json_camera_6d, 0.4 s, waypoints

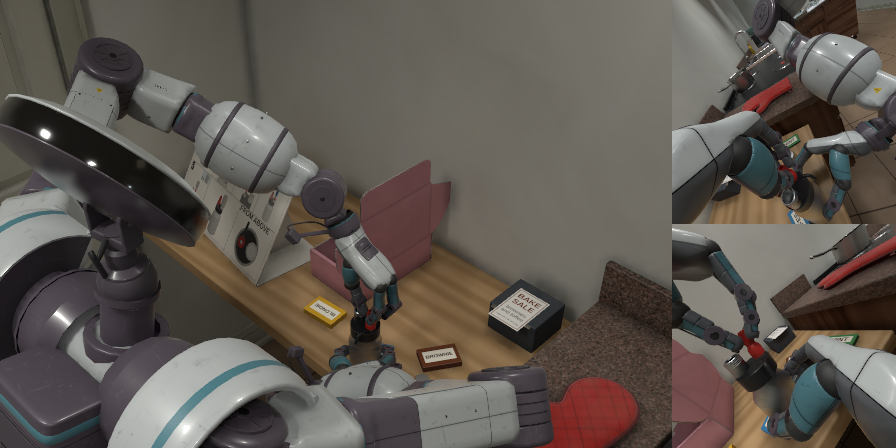R 60 264 1683, 11 -26 96, 99 5 -10, 59, tips 22 17 153, 29 97 155, 6 96 154. L 64 169 1601, 3 78 62, -80 -36 49, 5, tips 22 -46 153, 34 -70 154, 8 -72 154. Base. Camera 1299, -3 -80 -60
{"right": {"position": [0.060, 0.264, 1.683], "rotation": [0.018, -0.965, -0.260, 0.994, 0.046, -0.103], "gripper": 0.059, "thumb": [0.022, 0.017, 0.153], "index": [0.029, 0.097, 0.155], "middle": [0.006, 0.096, 0.154]}, "left": {"position": [0.064, 0.169, 1.601], "rotation": [-0.605, 0.509, -0.613, -0.796, -0.359, 0.488], "gripper": 0.005, "thumb": [0.022, -0.046, 0.153], "index": [0.034, -0.070, 0.154], "middle": [0.008, -0.072, 0.154]}, "base": [0.000, 0.000, 0.000]}

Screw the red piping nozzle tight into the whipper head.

{"right": {"position": [0.060, 0.263, 1.684], "rotation": [0.015, -0.965, -0.260, 0.993, 0.044, -0.105], "gripper": 0.045, "thumb": [0.024, 0.051, 0.146], "index": [0.029, 0.074, 0.151], "middle": [0.007, 0.085, 0.152]}, "left": {"position": [0.064, 0.170, 1.603], "rotation": [-0.968, 0.178, -0.177, -0.249, -0.595, 0.764], "gripper": 0.000, "thumb": [0.020, -0.058, 0.149], "index": [0.033, -0.065, 0.152], "middle": [0.008, -0.066, 0.151]}, "base": [0.000, 0.000, 0.000]}
